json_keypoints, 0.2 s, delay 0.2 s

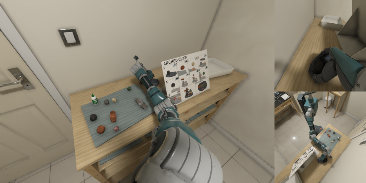R 438 -735 40, 38 -34 -86, -68 -73 -1, 66, tips 15 6 124, 24 87 125, 6 88 126, -10 40 66, -21 39 60. Base. Head -57 41. Camera 98 -77 535, 41 -63 -66, -84 -54 0
{"arm": {"points": [391.8, -693.4, 142.8, 466.7, -703.0, 40.1, 408.3, -766.1, 39.4], "thumb": [14.9, 6.3, 123.9], "index": [23.6, 87.0, 124.9], "middle": [6.0, 87.7, 125.5], "ring": [-9.6, 40.5, 65.9], "little": [-21.4, 39.2, 59.5]}, "base": [0.0, 0.0, 0.000], "head": [-1.000, 0.720]}

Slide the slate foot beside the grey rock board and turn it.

{"arm": {"points": [380.2, -710.3, 139.6, 455.0, -699.5, 37.9, 420.3, -773.1, 37.1], "thumb": [14.9, 10.3, 124.9], "index": [23.6, 83.0, 125.9], "middle": [6.0, 84.7, 125.5], "ring": [-9.7, 40.5, 65.9], "little": [-21.3, 38.7, 59.8]}, "base": [0.1, -0.2, 0.000], "head": [-0.998, 0.720]}
